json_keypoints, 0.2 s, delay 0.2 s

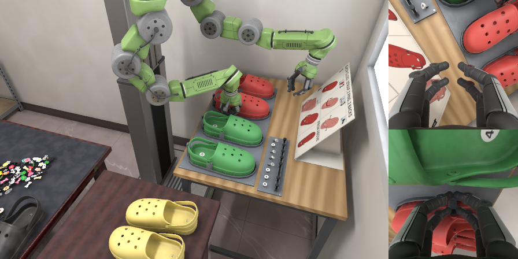R 313 40 49, -3 31 -95, -100 0 3, 0, tips 18 -7 146, 18 7 146, -18 13 147, -18 -12 147. L 585 158 146, -27 -11 -96, -84 51 18, 16, tips 18 16 147, 18 -16 146, -18 -16 147, -18 16 147. Base. Camera 547 -1045 898, -28 70 -66, 94 34 -3
{"right": {"points": [317.1, 2.8, 162.8, 323.2, 40.0, 48.4, 303.2, 40.0, 49.1], "thumb": [18.4, -6.7, 146.0], "index": [18.4, 7.5, 145.7], "middle": [-18.4, 12.6, 147.1], "ring": [-18.4, -12.0, 147.0]}, "left": {"points": [617.3, 171.2, 261.1, 569.8, 166.5, 149.6, 599.8, 148.5, 143.2], "thumb": [18.4, 15.7, 146.8], "index": [18.4, -15.8, 146.4], "middle": [-18.4, -16.2, 146.6], "ring": [-18.4, 16.4, 146.7]}, "base": [0.0, 0.0, 0.000]}

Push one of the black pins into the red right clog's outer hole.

{"right": {"points": [317.1, 2.6, 162.8, 332.7, 39.9, 48.1, 293.7, 39.8, 49.4], "thumb": [18.4, -17.7, 147.0], "index": [18.4, 17.5, 146.7], "middle": [-18.4, 17.7, 147.1], "ring": [-18.4, -18.0, 147.0]}, "left": {"points": [617.4, 171.1, 261.1, 569.9, 166.5, 149.6, 599.9, 148.6, 143.2], "index": [18.4, -16.4, 146.9], "middle": [-18.4, -16.1, 146.7], "ring": [-18.4, 16.3, 146.7]}, "base": [-0.1, 0.0, 0.000]}
